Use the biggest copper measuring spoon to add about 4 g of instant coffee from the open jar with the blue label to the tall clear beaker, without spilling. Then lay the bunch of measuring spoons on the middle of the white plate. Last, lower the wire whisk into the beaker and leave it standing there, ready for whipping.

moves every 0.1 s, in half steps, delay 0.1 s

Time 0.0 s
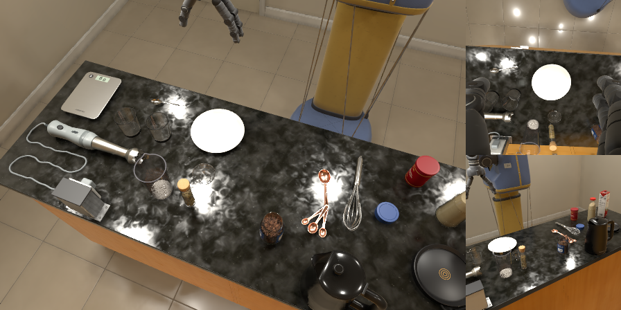C559 R474668464501600500592500461152t500408677i515590678m485590678e468547569

R504496502
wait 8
R504498500t500501500i500499500m500499500
R512500495t500509500i500491500m500491500
R521504484t500512500i500488500m500488500
R535508468t500511500i500489500m500489500
R548514457t500509499i500490499m500490499
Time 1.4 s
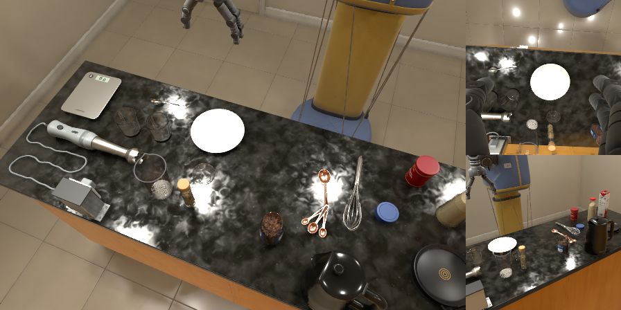C559 R477669461501600500592500461139t500418677i515580679m485580679e469546564

R555516451t500507499i500489499m500489499
R556516449t500506500i500489500m500489500
R555516451t500506500i500488500m500488500e502516441
R555516451t500507500i500488500m500488500e488536443
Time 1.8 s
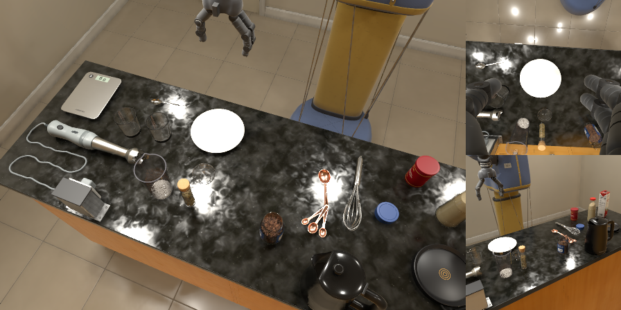C559 R488673449500600501592500461118t500427677i515567678m485567678e472546549

R555516451t500508500i500488500m500488500e494534439
R556516449t500508500i500488500m500488500e506522436
R557516448t500509500i500488499m500488499e499532437
R557516448t500509500i500488494m500488494e498538437
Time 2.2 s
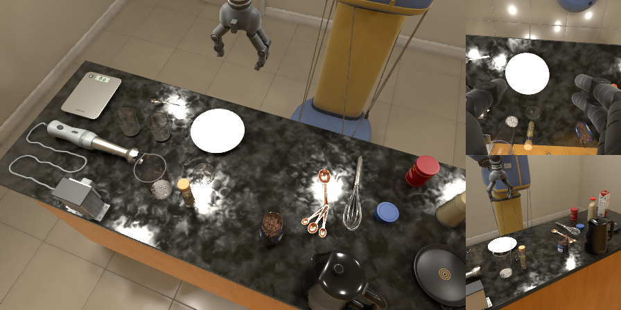C559 R500677438500600501592500461094t500436677i515553678m485553678e473552535

R555518451t500509500i500488488m500488488e510524438
R555518451t500509500i500487484m500487484e521514439
R555516451t500510499i500489488m500489488e523512440
R551514456t500512492i500489493m500489493e521514443
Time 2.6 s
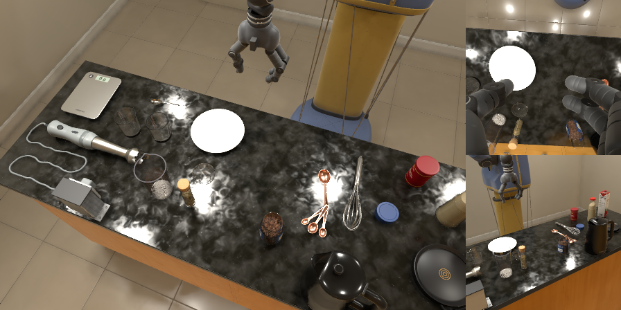C559 R511682426500600501592500461066t500447677i515536664m485536664e478555520

R538508467t500512488i500490498m500490498e511518459
R525506481t500512484i500494499m500494499e498522477
R512500493t500511489i500496500m500496500
R504498500t500509494
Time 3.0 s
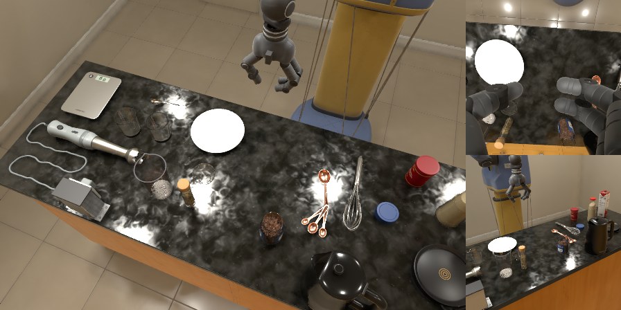C559 R518684419500600501592500461042t500461665i515526660m485526660e480557514

Rt500507498
Rt500506500
Rt500505500
hold
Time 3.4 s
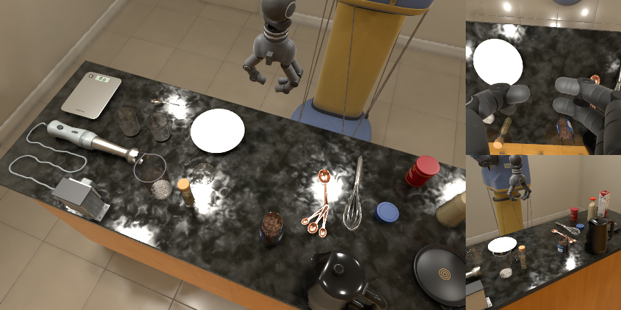C559 R518684419501600500592500461030t500472659i515524660m485524660e479557514

R504496502
R505494503
hold
hold
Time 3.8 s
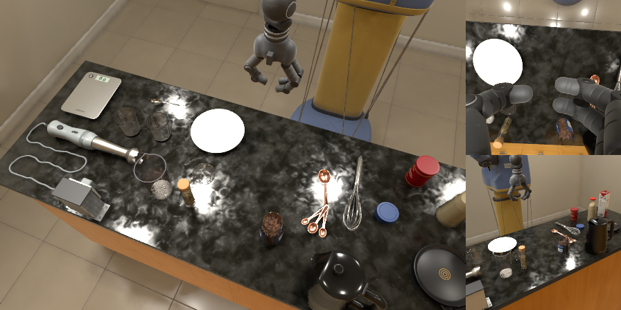C559 R519684419501600500592500461028t500474659i515524660m485524660e480557514

hold
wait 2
R501498503
R500496504
R500494504498498499500
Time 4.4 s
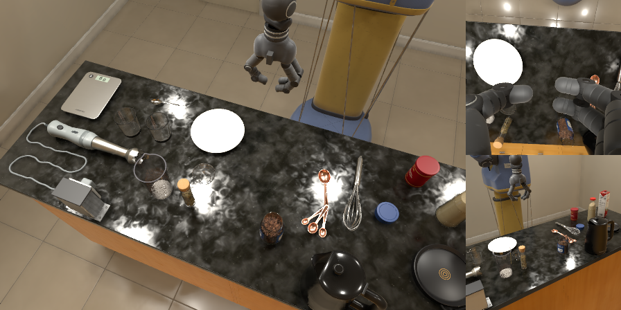C559 R518684419501600500592500461028t500474659i515524660m485524660e479557514

R498494504
R497496505
R496496507499500497500
R495496506499498497500
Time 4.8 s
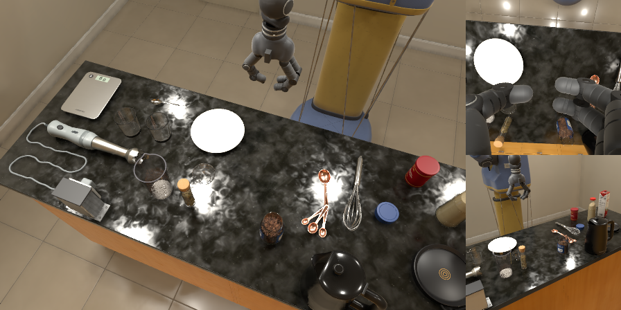C559 R517683420502600499593498462028t500474659i515524660m485524660e478557517

R492494507499498497500
R492494507499498497500
R493494510499498497500
R493492510497498496500
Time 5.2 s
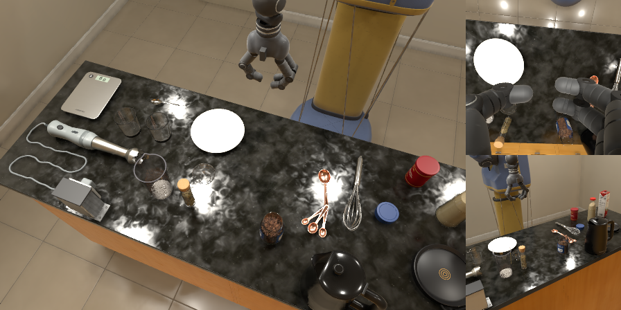C559 R515683422504600499593496464028t500474659i515524660m485524660e476558520

R491492509497498496500e489502519
R488492510497496496500
R488492512497496496500
R487494514497496496500
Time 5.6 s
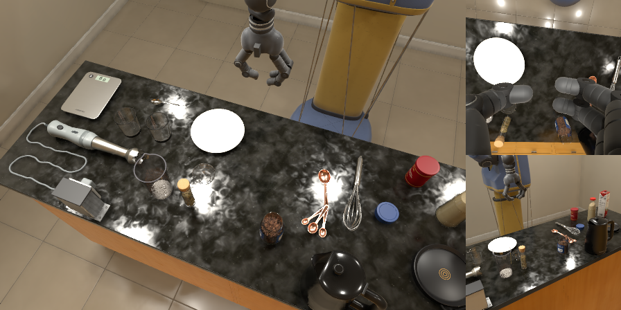C559 R512682423507600497594493466028t500474659i515524660m485524660e474557524

R487492514498496495500
R487492514498496495500e485504526
R487492514496496494500e486504529
R488490516495496496500
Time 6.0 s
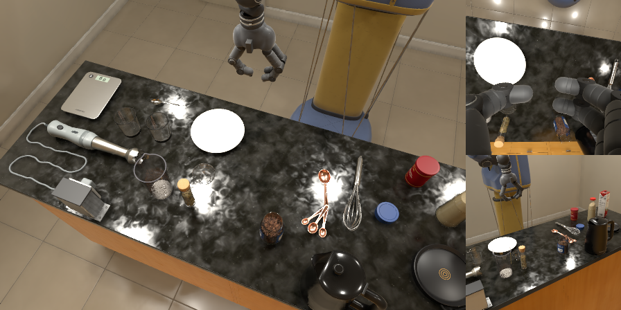C559 R508681426512599495594487470028t500474659i515524660m485524660e470558532

R487492518495496496500
R485492517496496494500
R483492516495494493500
R485492517495494493500e482510538
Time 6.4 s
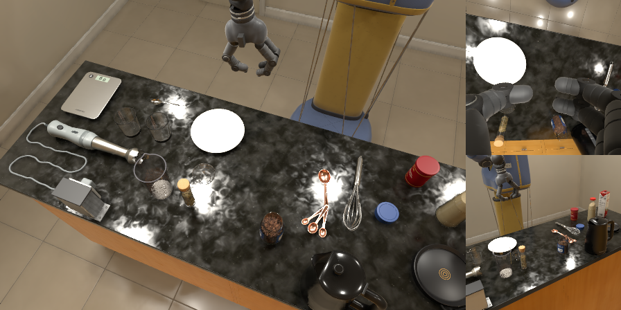C559 R504680430517598492595482474028t500474659i515524660m485524660e465560541

R487492518495494493500e484508537
R488492521495494493500e481514540
R488492521493494492500e479518543
R486492520493494492500e479518543
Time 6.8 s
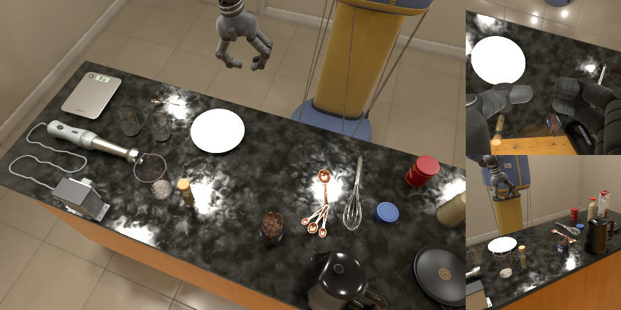C559 R500678434523597488595475479028t500474659i515524660m485524660e462562550

R485494522493492492500e479520543
R488494521491492491500e480522546
R489492522490494493500e481522549
R489494523490492493500e482524547
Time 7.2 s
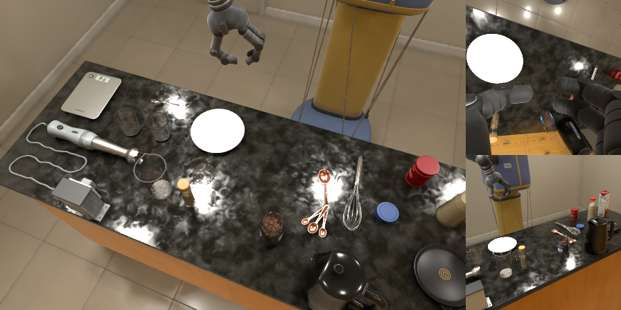C559 R497677438529594483594468486028t500474659i515524660m485524660e458566561

R491494522489492490500e483524549
R491494522489492490500e483530549
R493494523488490492500e483530549
R493494523488490492500
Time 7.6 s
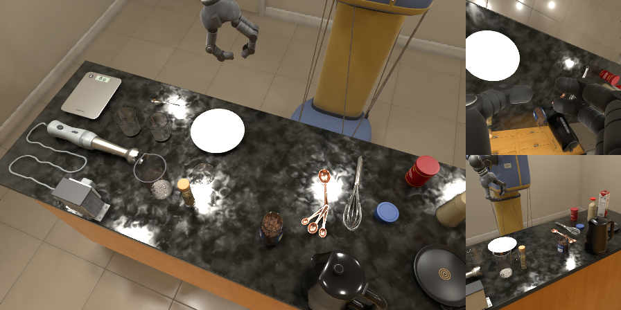C559 R494677443537590477592461496028t500474659i515524660m485524660e454571572

R495496524487492489500
R498496523487492489500
R498494523485490490500e487536554
R500496522484490492500e489536550
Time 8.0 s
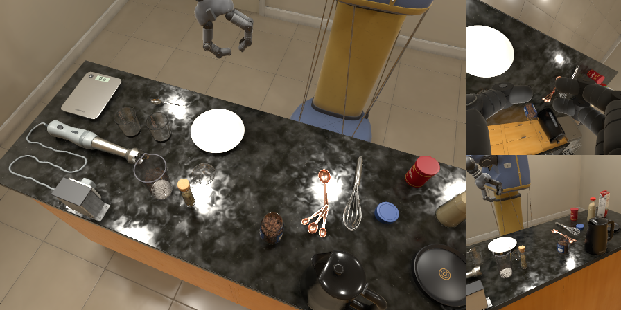C559 R493676448546584471589454507028t500474659i515524660m485524660e451579584

R502498523484490492500e489542550
R503496521483490489500e489546550
R504496520481490489500e491550551
R506496521480488490500
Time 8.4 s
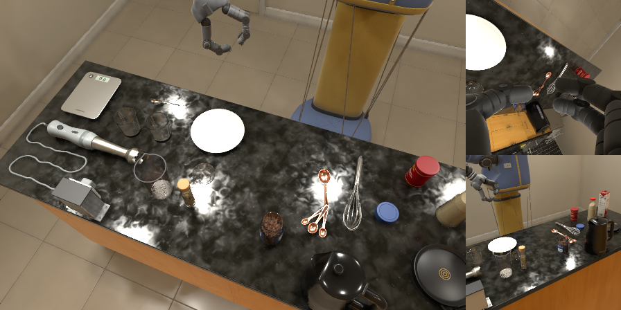C559 R493676452554576464584450520028t500474659i515524660m485524660e449588596

R507496521479488492500
R511494519479490492500
R513496520478490489500e496558545
R514496518477490489500e499558544
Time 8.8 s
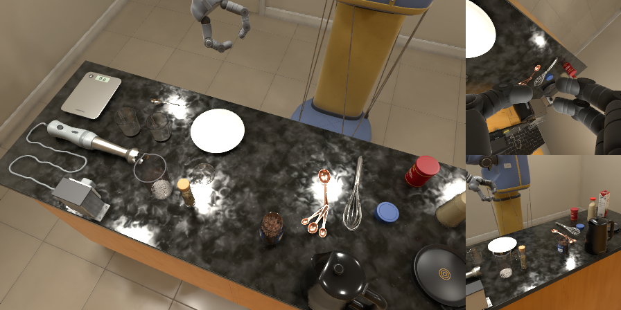C559 R495675456562565457578449535028t500474659i515524660m485524660e448600606

R516496517476490490500e500564542
R519494516475490492500e500566545
R519494516475490492500
R520492514473490491500
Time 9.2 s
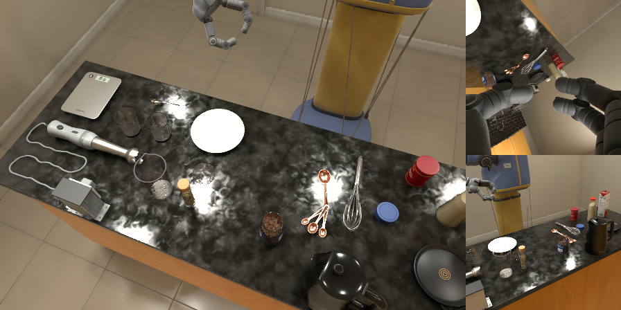C559 R498674459569554451573452549028t500474659i515524660m485524660e448610614

R519490511471490490500
R519490511473492491500
R516490508472494493500
R513490504472496493500e509576527
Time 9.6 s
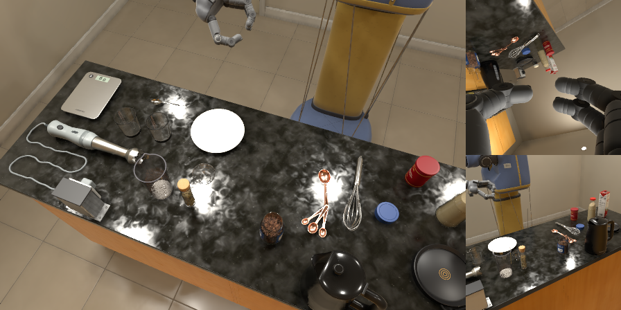C559 R501672461575537446566461564028t500474659i515524660m485524660e449630623

R509490500474498494500e510582520
R503492495478500496500e511578514
R495494488481502498500e510570507
R490496484486504497500e508560502
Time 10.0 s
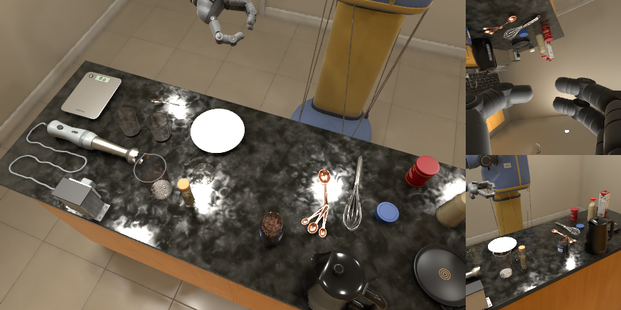C559 R501671460577525441564471571028t500474659i515524660m485524660e451645626

R485494481491506500500e508556497
R481496480493508501500e507552495
R480498477496508500500e506546492
R483498476497508501500e503538486
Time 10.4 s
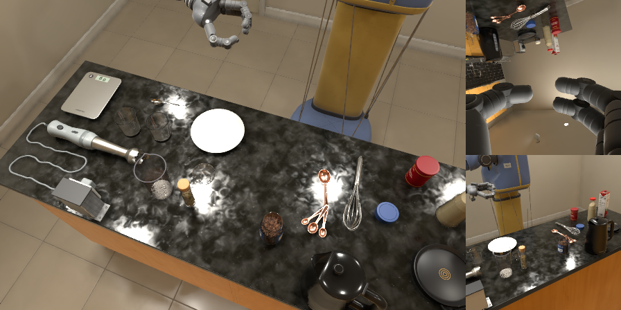C559 R497670456574521436567474569028t500474659i515524660m485524660e452654625

R483496476497508501500e503540484
R484498474498506499500e502538481
R486500473498506499500e502536479
R489500472497506501500e502534477
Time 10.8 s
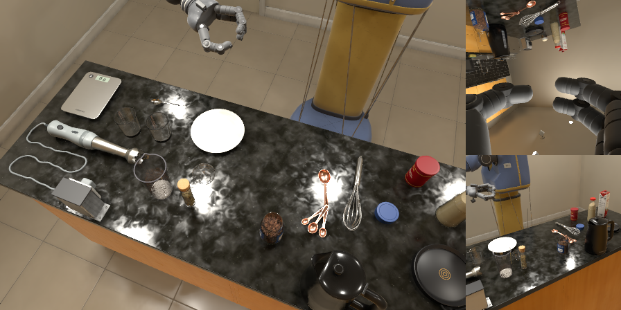C559 R493671450571520432570475567028t500474659i515524660m485524660e453662621

R493504472496504503500e503536475
R499506470496502503500e501534470
R504510469496502503500e502536468
R509514467495500502500
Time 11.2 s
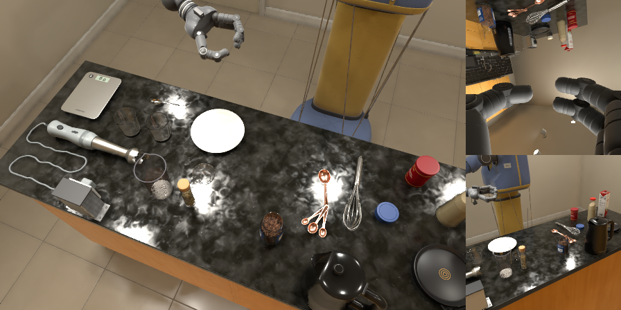C559 R491672443569519430572478566028t500474659i515524660m485524660e453670614

R517518466494498504500
R522522464493496505500
R529526463493494505500
R538528463493492505500
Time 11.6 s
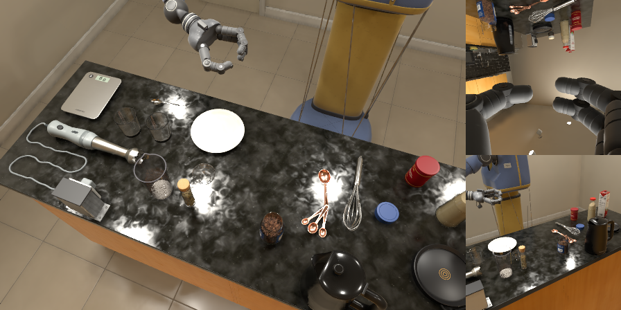C559 R495679433571517432570484569028t500474659i515524660m485524660e454679603

R543528461492490507500
R549528459492490507500
R553528459492488507500
R555526460489488508500
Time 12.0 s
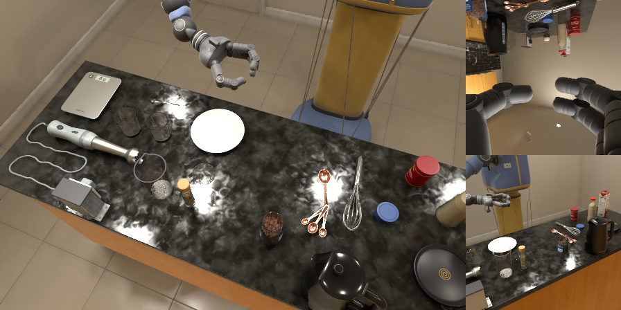C559 R506686424576516437565492576028t500474659i515524660m485524660e455687589

R560524460489488508500
R564522460491486509500
R566520461490486511500e504508433
R568518462490486511500e503502435
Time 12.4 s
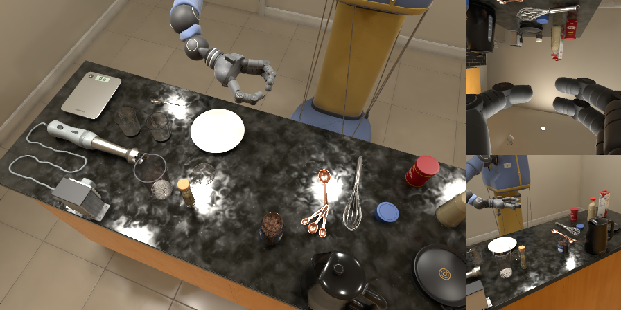C559 R519691415581516444556503583028t500474659i515524660m485524660e456691574

R569518463490486511500e505502431
R569516463489484513500e506500427
R570514465489484513500e508496428
R574512467489484513500e508494428
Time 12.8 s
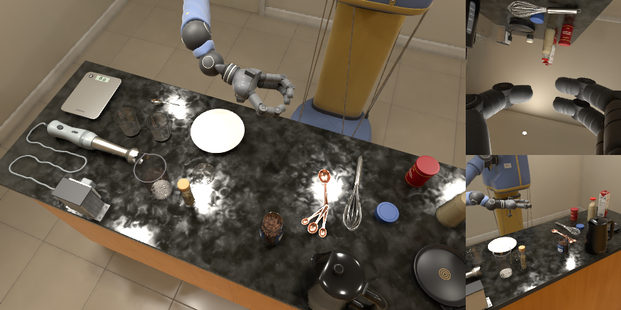C559 R535696406586519453545514588028t500474659i515524660m485524660e458692558

R573512469489484513500e508490428
R572510471489484513500e510486429
R571508472489482514500e511482427
R570510476489482514500e511480427
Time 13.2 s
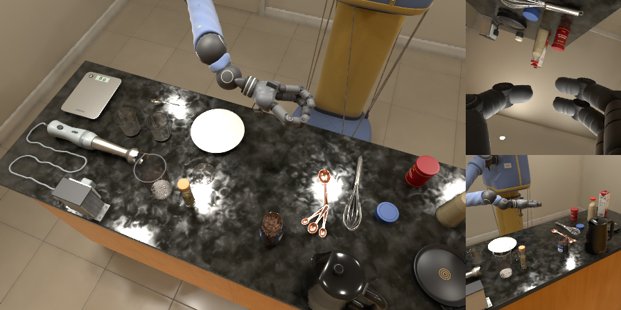C559 R550699400590524463531526592028t500474659i515524660m485524660e460689542

R569510478490482515500e512476430
R568508480490482515500e514474431
R565508481489482514500e515472432
R564508482488482516500e515468434
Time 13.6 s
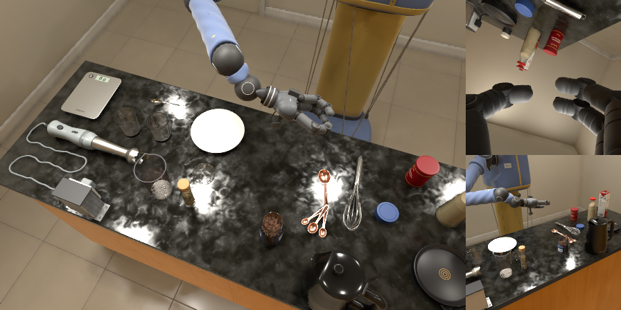C559 R563702395591530473516534592028t500474659i515524660m485524660e463686530

R561506485489482517500e515462434
R558508486489482517500e516464439
R555508487488482516500e517460437
R550508489489482517500e518458440
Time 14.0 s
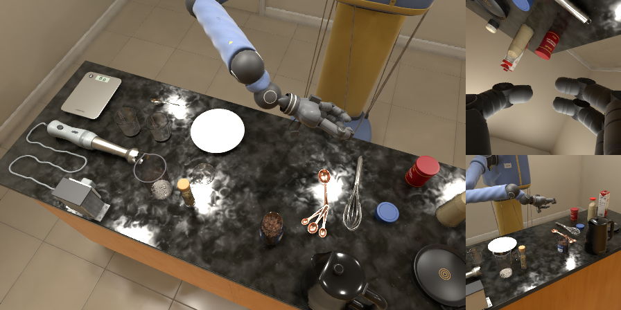C559 R578705391590540484496545589028t500474659i515524660m485524660e467676512

R547508490489482517500e520458441
R545508491489482517500e521456443
R539508492489482517500e522456446
R537508493489482517500e521450448
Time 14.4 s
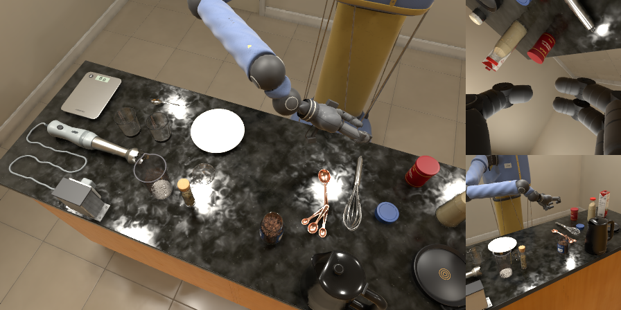C559 R587708389587550493478551583028t500474659i515524660m485524660e472667500

R534508494489484517500e521450448
R529506494489484517500e523450449
R525506494491482518500e526448451
R522508495491482518500e526448455
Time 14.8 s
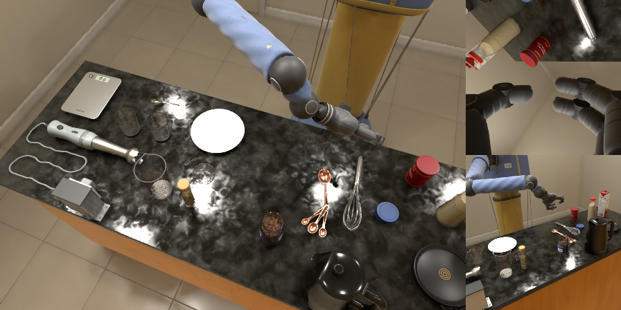C559 R592710388580560500461553575028t500474659i515524660m485524660e477656489

R518508495491484518500e525448457
R513506495491484518500e526450459
R510504494491484518500e528450460
R507504495491484518500e527448467
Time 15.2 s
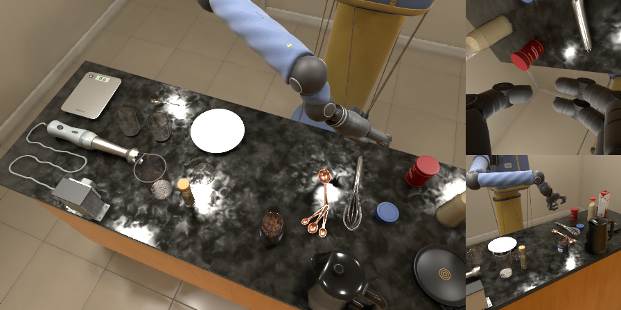C559 R595713386572570505445552565028t500474659i515524660m485524660e482645481

R505502494491484518500e528446469
R501502494491486518500e527452468
R499500493492486516500
R496498494492486516500e527450473
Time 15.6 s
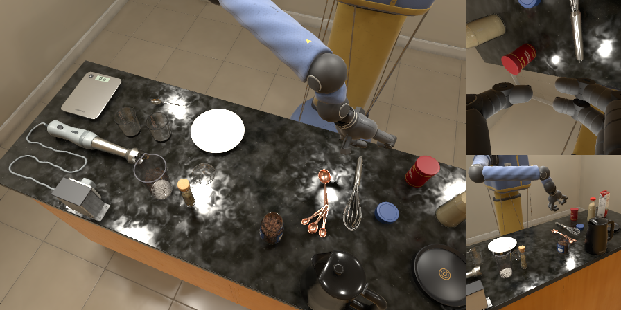C559 R594714384562578508432548555028t500474659i515524660m485524660e487634474

R492500494494486517500
R493498492494486517500e529448472
R490498493494488517500e531450477
R488492492494488517500e530452479
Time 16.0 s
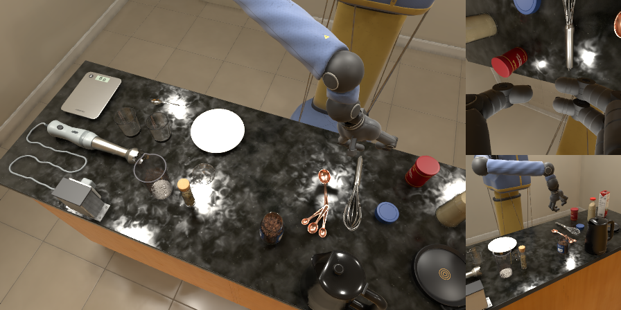C559 R591715383551586510421542545028t500474659i515524660m485524660e493623469

R486492493495488515500e527456482
R486494493495488515500e532460480
R484490492495488515500e528458483
R483492494495490515500e528464485
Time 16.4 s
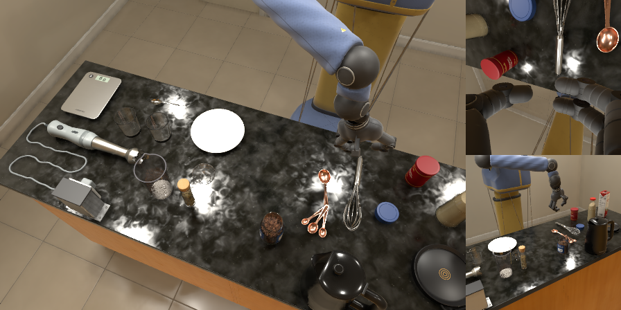C559 R588713381541590511414535536028t500474659i515524660m485524660e497615467

R482490491496490513500e530466484
R482490491497490514500e529466485
R481488493496490513500e528464487
R481486493496490513500e528464489
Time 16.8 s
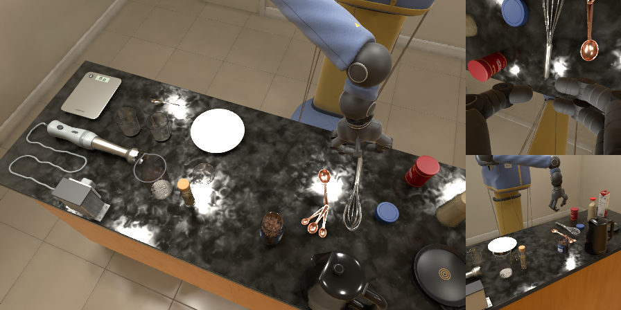C559 R582712379531594511408527529028t500474659i515524660m485524660e502607464

R480486495497490514500e528468489
R483486494498492513500e528472489
R483488494497492512500e525474490
R483488494497492512500e524474492
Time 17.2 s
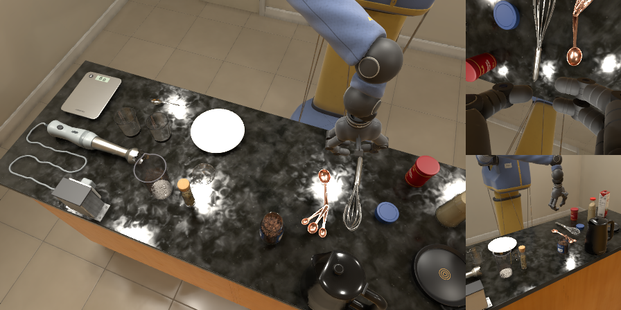C559 R577710377522597511404519521028t500474659i515524660m485524660e507599463

R482486496497492510500e524476492
R482486496499494511500e524480492
R485486495497494510500e524478492
R487486496498494508500e521482493
